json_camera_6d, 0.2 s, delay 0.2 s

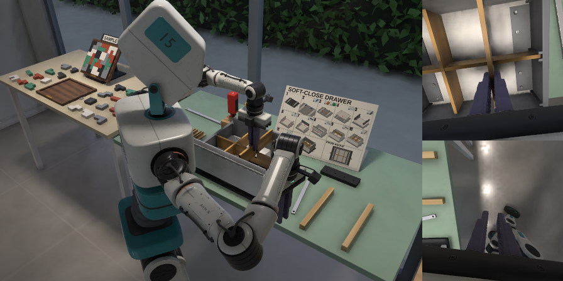R 212 229 1106, 3 83 56, -76 38 -53, 18. L 176 26 1530, 4 83 56, 77 33 -54, 7. Base. Camera 1027, -4 -83 -56
{"right": {"position": [0.212, 0.229, 1.106], "rotation": [0.654, 0.405, -0.639, -0.756, 0.384, -0.530], "gripper": 0.018}, "left": {"position": [0.176, 0.026, 1.530], "rotation": [0.637, -0.452, 0.624, 0.770, 0.335, -0.544], "gripper": 0.007}, "base": [0.000, 0.000, 0.000]}

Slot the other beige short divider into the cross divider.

{"right": {"position": [0.212, 0.229, 1.106], "rotation": [0.654, 0.405, -0.639, -0.756, 0.384, -0.530], "gripper": 0.018}, "left": {"position": [0.177, 0.034, 1.536], "rotation": [0.637, -0.453, 0.624, 0.770, 0.334, -0.544], "gripper": 0.000}, "base": [0.000, 0.000, 0.000]}
